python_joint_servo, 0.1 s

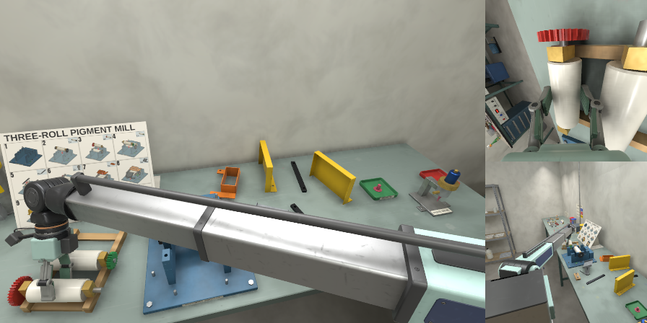R joints 32 84 276 280 27 -94 -21, 931 -427 45, 10 47 -88, -18 -86 -48, 49. Torso joints 715. Base. Camera 577 -21 648, -18 -79 -58, -98 22 1
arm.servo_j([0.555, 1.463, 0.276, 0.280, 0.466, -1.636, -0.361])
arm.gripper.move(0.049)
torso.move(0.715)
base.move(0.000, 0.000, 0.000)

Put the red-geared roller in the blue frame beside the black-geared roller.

arm.servo_j([0.556, 1.492, 0.273, 0.278, 0.467, -1.662, -0.349])
arm.gripper.move(0.039)
